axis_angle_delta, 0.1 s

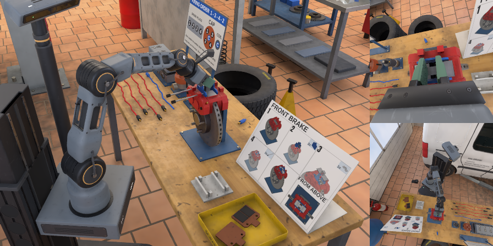R 466 406 314, 66 37 -65, 48 -88 -2, 21. Base. Camera 476 -884 1034, -7 81 -58, 100 8 -1

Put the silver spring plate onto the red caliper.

position: 0.1 -0.1 0.0; rotation: -0.66 -0.75 0.00 0.7; gripper: 3.4
base: 0.0 0.0 0.0
